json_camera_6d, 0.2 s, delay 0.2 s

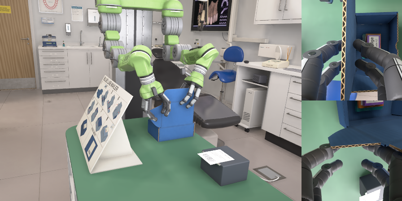R 34 59 1012, 29 89 35, 89 -38 23, 31, tips 18 -24 147, 18 24 146, -18 24 146, -18 -24 146. L 149 12 1085, -45 89 -5, -39 -15 91, 3, tips 18 9 147, 18 -10 147, -18 -11 147, -18 14 146. Base. Camera 1216, 3 -96 -27
{"right": {"position": [0.034, 0.059, 1.012], "rotation": [-0.337, -0.251, 0.907, 0.895, -0.385, 0.226], "gripper": 0.031, "thumb": [0.018, -0.024, 0.147], "index": [0.018, 0.024, 0.146], "middle": [-0.018, 0.024, 0.146], "ring": [-0.018, -0.024, 0.146]}, "left": {"position": [0.149, 0.012, 1.085], "rotation": [-0.804, -0.423, -0.418, -0.394, -0.148, 0.907], "gripper": 0.003, "thumb": [0.018, 0.009, 0.147], "index": [0.018, -0.010, 0.147], "middle": [-0.018, -0.011, 0.147], "ring": [-0.018, 0.014, 0.146]}, "base": [0.000, 0.000, 0.000]}

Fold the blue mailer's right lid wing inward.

{"right": {"position": [0.026, 0.054, 1.024], "rotation": [0.110, -0.378, 0.919, 0.964, -0.185, -0.192], "gripper": 0.031, "thumb": [0.018, -0.023, 0.147], "index": [0.018, 0.024, 0.146], "middle": [-0.018, 0.024, 0.146], "ring": [-0.018, -0.024, 0.146]}, "left": {"position": [0.149, 0.012, 1.085], "rotation": [-0.804, -0.424, -0.417, -0.394, -0.145, 0.907], "gripper": 0.002, "thumb": [0.018, 0.008, 0.146], "index": [0.018, -0.009, 0.146], "middle": [-0.018, -0.007, 0.146], "ring": [-0.018, 0.006, 0.146]}, "base": [0.000, 0.000, 0.000]}
